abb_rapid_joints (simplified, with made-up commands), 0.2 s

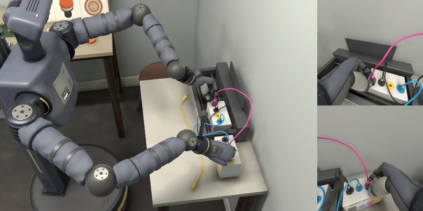R joints 82 34 -90 76 48 -42 94, 747 -134 119, 28 49 -82, 92 -39 8, 0, tips 16 38 125, 16 58 126, 7 45 63, -10 43 56, -22 42 51. L joints 94 30 -108 90 43 -63 138, 695 116 118, 41 -40 -82, -68 -73 2, 0, tips 17 -36 124, 17 -57 126, 7 -45 63, -10 -43 56, -22 -42 51. Torso joints 598. Base. Camera 595 -853 1190, -9 65 -76, 99 10 -3
T_ROB_R: MoveAbsJ [81.9,33.9,-90.4,75.5,47.7,-41.5,94.2], v10, fine, tool0;
T_ROB_R: g_MoveTo 0.0;
T_ROB_R: Set_thumb [15.8,37.6,124.7];
T_ROB_R: Set_index [15.7,58.5,125.8];
T_ROB_R: Set_middle [6.6,44.6,63.0];
T_ROB_R: Set_ring [-9.7,43.1,56.1];
T_ROB_R: Set_little [-22.1,42.2,50.7];
T_ROB_L: MoveAbsJ [93.9,29.7,-107.6,89.7,43.1,-63.5,138.0], v10, fine, tool0;
T_ROB_L: g_MoveTo 0.0;
T_ROB_L: Set_thumb [16.6,-36.3,123.9];
T_ROB_L: Set_index [16.8,-57.4,125.6];
T_ROB_L: Set_middle [6.8,-44.6,63.1];
T_ROB_L: Set_ring [-10.0,-42.8,55.9];
T_ROB_L: Set_little [-22.2,-42.2,50.7];
Set_torso [598.1];
Set_base [0.0,0.0,0.0];

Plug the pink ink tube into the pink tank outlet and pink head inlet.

T_ROB_R: MoveAbsJ [82.0,33.5,-90.5,74.8,48.5,-41.8,93.3], v20, fine, tool0;
T_ROB_R: g_MoveTo 0.5;
T_ROB_R: Set_thumb [15.8,41.6,123.7];
T_ROB_R: Set_index [16.7,53.5,124.8];
T_ROB_R: Set_middle [6.5,44.6,63.8];
T_ROB_R: Set_ring [-9.9,42.4,56.9];
T_ROB_R: Set_little [-21.8,42.2,50.6];
T_ROB_L: MoveAbsJ [93.9,29.5,-107.5,89.3,43.7,-63.6,137.4], v10, fine, tool0;
T_ROB_L: g_MoveTo 0.3;
T_ROB_L: Set_thumb [16.6,-40.3,122.9];
T_ROB_L: Set_index [17.8,-53.4,124.6];
T_ROB_L: Set_middle [6.7,-44.5,63.6];
T_ROB_L: Set_ring [-10.2,-43.2,56.4];
T_ROB_L: Set_little [-21.8,-42.2,50.6];
